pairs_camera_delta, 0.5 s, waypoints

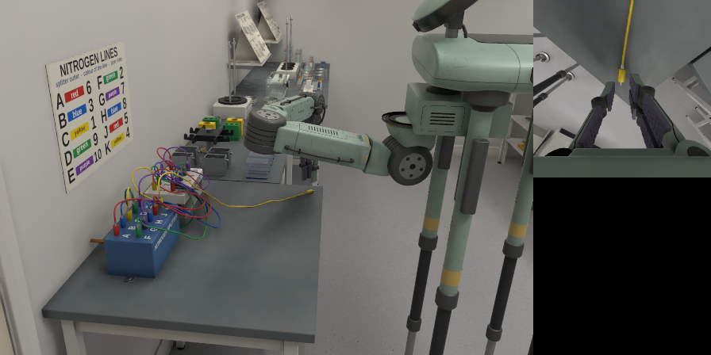R 145 -7 1622, 3 91 41, -61 -31 73, 22. Base. Camera 1443, 1 -92 -38

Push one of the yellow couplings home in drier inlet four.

position x=-15 y=+38 z=+4 rotation rx=+0.1 ry=+4.1 rz=+1.8 | base forward=+0 left=+0 turn_left=+0.0
